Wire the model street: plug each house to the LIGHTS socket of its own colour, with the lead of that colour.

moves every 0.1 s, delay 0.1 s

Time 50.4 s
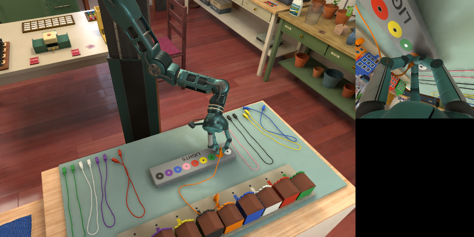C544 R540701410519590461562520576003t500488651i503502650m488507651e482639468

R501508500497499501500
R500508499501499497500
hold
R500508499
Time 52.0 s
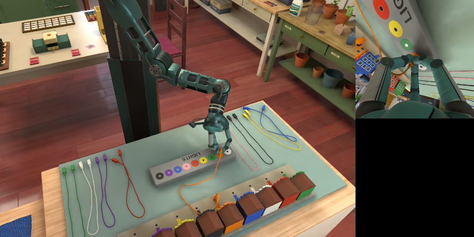C544 R541701410517590460562522576003t500487652i503502650m488507652e481640468

Rm516490490
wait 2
Rt500507497i493496496m509495496
Rt500500501i499500500m501500500
Rt500499500i501500500m499500500
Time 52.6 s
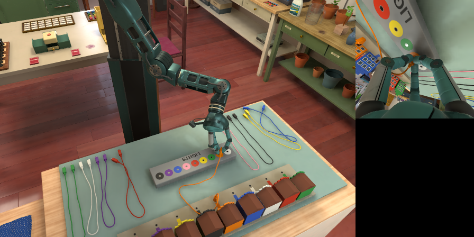C544 R541700410517590460562522576004t500487652i504502651m488507652e481640469

Rt500499499i501501499m499501499
Rt500498499i502501499m498501499
Rt500498499m498501499
Rt500493500i510506501m495503500
Rt500494500i511506501
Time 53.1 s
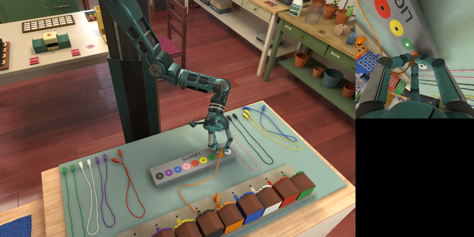C544 R541700410517590460562522576010t500484652i506504651m485508652e481640469

Rt500497500i509505501m498501500
Ri505503501
Rt500501500m501500500
R500500500
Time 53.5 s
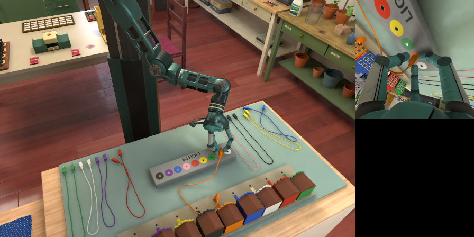C544 R541700410517590460562522576024t500479652i516509652m482510652e481640469

R500498500
R500497500
R500497500
R500498500
